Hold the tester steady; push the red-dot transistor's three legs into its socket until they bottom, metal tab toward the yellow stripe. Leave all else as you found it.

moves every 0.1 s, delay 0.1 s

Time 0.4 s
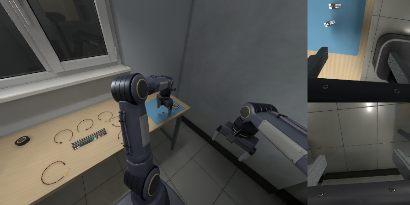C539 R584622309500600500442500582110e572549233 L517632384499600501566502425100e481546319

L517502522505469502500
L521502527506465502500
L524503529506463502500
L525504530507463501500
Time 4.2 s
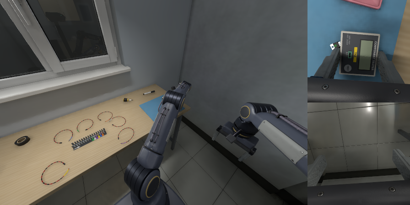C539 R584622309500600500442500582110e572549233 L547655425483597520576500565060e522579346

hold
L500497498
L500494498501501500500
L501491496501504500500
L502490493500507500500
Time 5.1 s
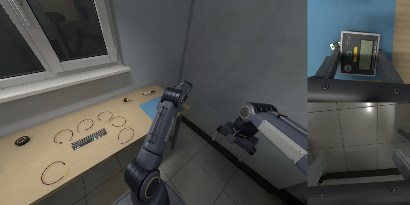C539 R584622309500600500442500582110e572549233 L549652420488596524589500545059e519571341

L505504486500516500500
L503505490500511500500
L502504494500506500500
L501503497
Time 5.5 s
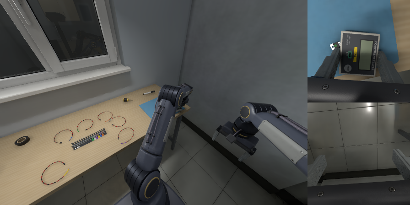C539 R584622309500600500442500582110e572549233 L550655416492596525596500529059e516568340

L500501498
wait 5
L499499498
hold
hold
L500499498500500500514
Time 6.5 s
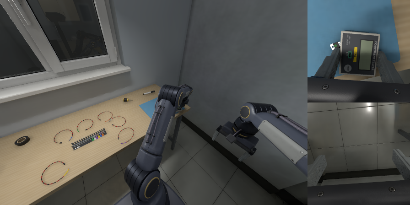C539 R584622309500600500442500582110e572549233 L550655416492597525596500529059e516568340

hold
hold
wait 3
R499500498500500500460
R499500501502502500460 L499497499
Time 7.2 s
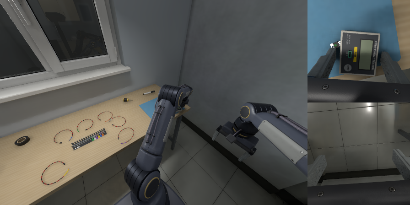C539 R584622309500600500442500582110e572549233 L551655416492597525596500529073e516568340

R498500505504506500460 L499495499
R495501513507512501500 L499491499
R492502522511519502460 L499487499
R489503531514525504460 L497483498499499498500
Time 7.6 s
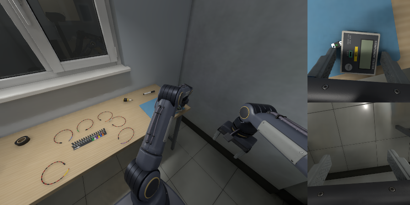C539 R582623314500600507453493588079e570548233 L550653416492597525596500529073e516567339

R487504538516528505460 L494481497496498496460
R485505543518530507460 L491480496493497493460
R485505544518529509460 L488481496490495491460
R485506544518529511460 L486482494488493489500
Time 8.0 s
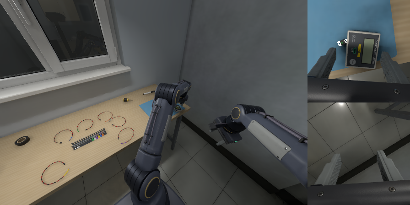C539 R577625330499595530492470595045e567549238 L548646415499598518595496532068e510565340

R485506544518528513463 L484485494487493489463
R486506544518527515500 L483487493486493489500
R485507545518526517500 L481489493486493489500
R486507544517525518500 L480492493486493489500
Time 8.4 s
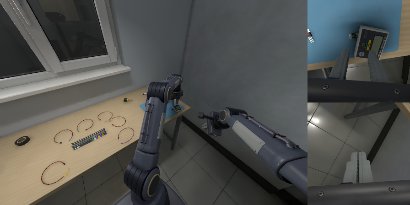C539 R571628349498585553536451580000e563553245 L541640413513599500589488543024e501565343

R485507544518525519500 L479494492485493490500
R486507544518523521500 L480496492485493491500
R486509544517521523500 L479499492484493491500
R487510544517520524500 L479501492484494491500
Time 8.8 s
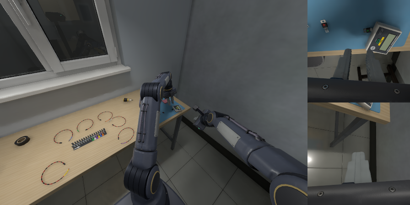C539 R565631368497569572573452549000e560560255 L533638410528594481583487555024e494569347

R487510544518519525500 L479504492484494491500
R486510544518517526500 L481507492484494492500
R487512544517515527500 L481510493483494493500
R488513543515512525500 L484513494483495493500
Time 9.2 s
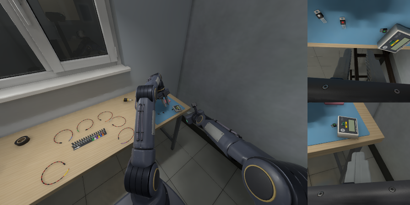C539 R560636387497548587595475517000e563574267 L524641407541583463576491565024e488577354

R490514542513510520500 L487516495485496494500
R491515538509506514500 L491516495488496495500
R493516531505503508500 L494514496491497497500
R497512521 L497511497495499498500
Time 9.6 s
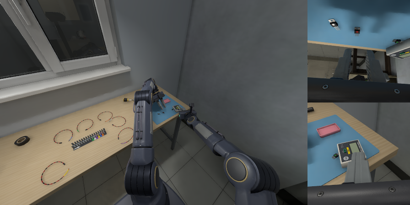C539 R556643403497534594600499504000e564594276 L519647406550571451571499570024e485588358

R497510513 L499508498
R499504506 L500503498
hold
hold
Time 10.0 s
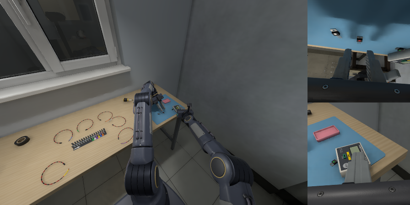C539 R555647409497533594600500503000e560600279 L519650406551569449571500571024e484590359

hold
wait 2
R500498497
hold
R500498497
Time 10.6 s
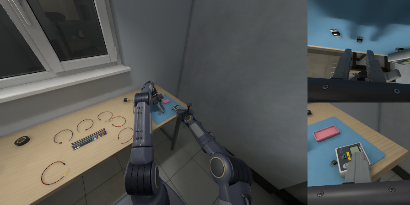C539 R555646408497533594600500503000e560600279 L519650406551569449571500571024e484590359

hold
hold
hold
R500503501501500500500 L501503498
R500507503 L502507497
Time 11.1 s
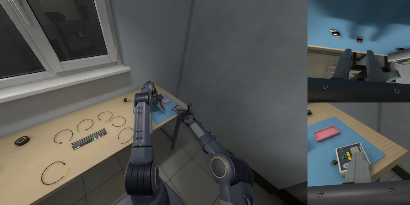C539 R555646408497533594600500503000e561600279 L519650406551569449571500571024e484590360

R501510504 L502510496
R500507502 L501509496501499501500
R500506500 L501507497
R500504499 L501504498
